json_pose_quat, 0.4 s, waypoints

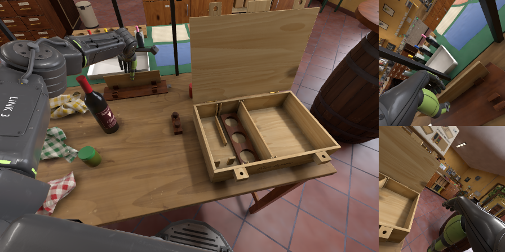R 405 -443 227, 41 4 -91, 90 11 41, 96, tips 15 -12 123, 21 106 124, 4 106 125, -13 107 122, -28 104 102. L 695 387 72, -8 20 -98, -93 -38 0, 30, tips 16 -25 125, 21 -70 125, 4 -69 126, -12 -70 121, -28 -72 109. Base. Head 10 52. Camera 96 12 527, 60 11 -79, 17 -98 0
{"right": {"position": [0.405, -0.443, 0.227], "rotation": [0.143, 0.650, 0.730, 0.155], "gripper": 0.096, "thumb": [0.015, -0.012, 0.123], "index": [0.021, 0.106, 0.124], "middle": [0.004, 0.106, 0.125], "ring": [-0.013, 0.107, 0.122], "little": [-0.028, 0.104, 0.102]}, "left": {"position": [0.695, 0.387, 0.072], "rotation": [0.061, -0.825, 0.555, 0.091], "gripper": 0.030, "thumb": [0.016, -0.025, 0.125], "index": [0.021, -0.070, 0.125], "middle": [0.004, -0.069, 0.126], "ring": [-0.012, -0.070, 0.121], "little": [-0.028, -0.072, 0.109]}, "base": [0.000, 0.000, 0.000], "head": [0.176, 0.908]}

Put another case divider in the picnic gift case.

{"left": {"position": [0.695, 0.387, 0.073], "gripper": 0.017, "thumb": [0.015, -0.032, 0.125], "index": [0.021, -0.064, 0.125], "middle": [0.004, -0.062, 0.126], "ring": [-0.012, -0.064, 0.122], "little": [-0.027, -0.066, 0.109]}}
